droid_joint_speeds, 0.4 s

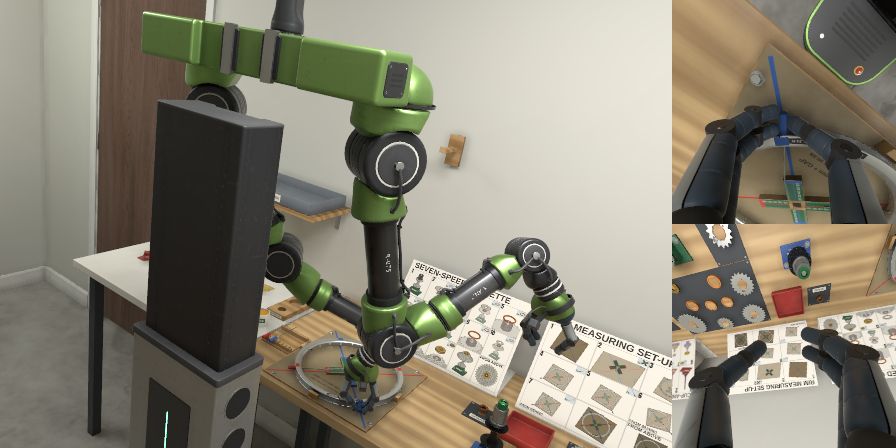R joints 36 6 123 -24 -91 -121, 454 -517 354, 37 -4 -93, 10 99 0, 38, tips 0 -28 145, 12 27 147, -12 27 147. L joints -54 24 44 -4 -101 -3, 348 -137 18, 8 -9 -99, -52 85 -12, 7, tips 0 12 145, 12 -13 146, -12 -11 146. Torso joints 825. Base. Camera -752 -694 914, 79 52 -31, 59 -80 16

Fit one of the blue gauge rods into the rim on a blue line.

[0.00, 0.00, 0.01, 0.00, 0.00, 0.00, 0.69, 0.000, 0.000, 0.000, 0.000, 0.000, 0.000, 0.000, 0.000, 0.000, -0.04, -0.04, 0.08, 0.04, 0.00, 0.05, 0.88, 0.000, 0.010, -0.001, 0.000, -0.009, 0.000, 0.000, -0.009, 0.000, 0.000, 0.000, 0.000, 0.000]
